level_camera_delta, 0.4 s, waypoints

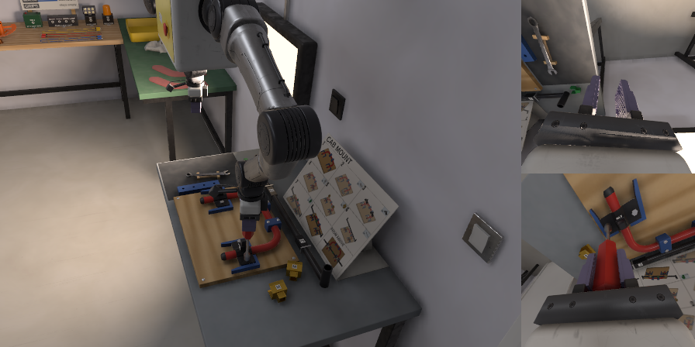R 14 801 872, 0 100 0, -2 0 100, 29. L -218 786 1530, 0 100 -1, -9 1 100, 28. Base. Camera 993, 3 58 81, 100 -6 0

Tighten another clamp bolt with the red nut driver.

R500499500500611501471 L500500500 B500500500
